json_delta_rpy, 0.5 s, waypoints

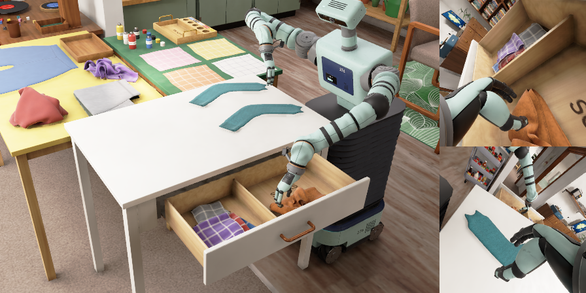R 391 -162 958, 0 0 -100, 48 88 0, 56, tips 13 5 105, 18 73 105, 3 74 105. L 689 334 762, -16 -5 -99, -95 -27 17, 41, tips 13 -13 104, 18 -66 105, 3 -66 105. Base. Camera 1619 1310 1853, -46 -70 -55, -84 54 2

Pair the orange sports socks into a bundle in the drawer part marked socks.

{"right": {"position": {"x": 0.1, "y": 0.1, "z": -0.1}, "rotation": {"roll": 0.1, "pitch": 0.0, "yaw": 0.0}, "thumb": {"thumb_x": 0.1, "thumb_y": 0.1, "thumb_z": 0.0}, "index": {"index_x": 0.5, "index_y": 0.6, "index_z": 0.8}, "middle": {"middle_x": 0.0, "middle_y": 0.2, "middle_z": 0.0}}, "left": {"position": {"x": 6.8, "y": -1.8, "z": -43.2}, "rotation": {"roll": 0.0, "pitch": 1.3, "yaw": 1.3}, "grip": 0.52, "thumb": {"thumb_x": 0.0, "thumb_y": -0.1, "thumb_z": 0.0}, "index": {"index_x": 0.2, "index_y": -0.1, "index_z": -0.4}}, "base": {"forward": 0.0, "left": 0.2, "turn_left": 0.0}}
